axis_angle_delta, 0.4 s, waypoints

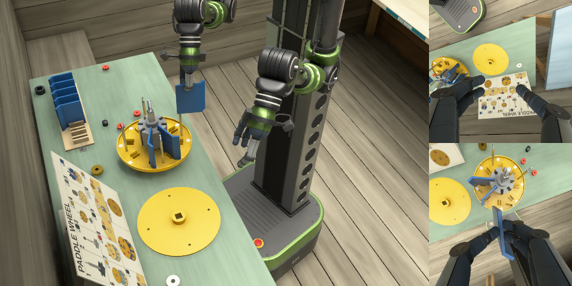R 348 -48 333, 2 -17 -99, -54 -83 13, 1, tips 0 -9 144, 12 10 146, -12 9 146. L 448 305 389, 26 -23 -94, 64 76 -1, 52, tips 0 35 145, 12 -34 146, -12 -34 147. Base. Camera 1009 875 1230, -45 -54 -71, -76 64 -1

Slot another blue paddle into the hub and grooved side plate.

right position: -0.6 -0.7 0.1; rotation: 0.78 -0.62 -0.04 0.6; gripper: 0.0; thumb: 0.0 1.8 -0.9; index: 0.0 -1.6 -0.8; middle: 0.0 -1.8 -0.9
left position: -0.6 -0.8 0.4; rotation: 0.80 -0.60 0.04 0.5; gripper: 5.2; thumb: 0.0 0.0 0.0; index: 0.0 0.0 0.0; middle: 0.0 0.0 0.0
base: -2.1 -2.6 -0.1
